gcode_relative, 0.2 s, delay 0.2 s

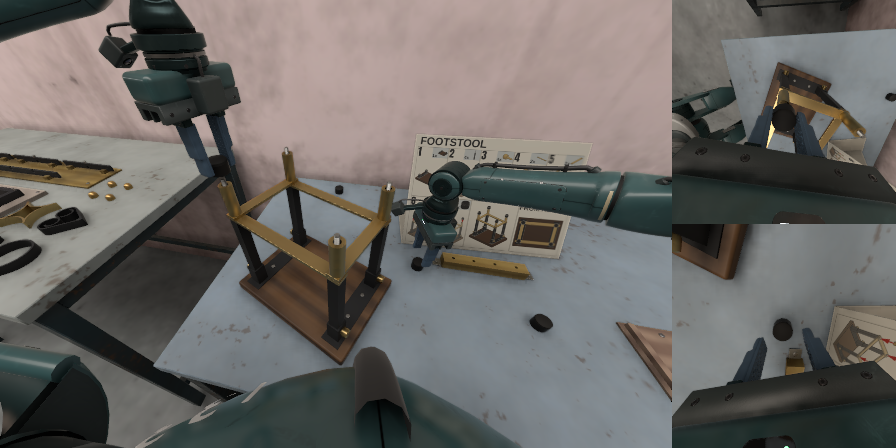R 515 -151 54, 0 0 -100, 98 22 0, 51. L 405 236 328, 0 0 -100, 94 -34 0, 31. Base. Head 8 42. Camera 112 12 490, 74 10 -67, 14 -99 0

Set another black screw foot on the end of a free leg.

T1 G91 G1 X-0.5 Y0.2 Z-13.1
T2 G91 G1 X0.0 Y0.0 Z0.0 A0.0 B0.0 C0.0 S1.4
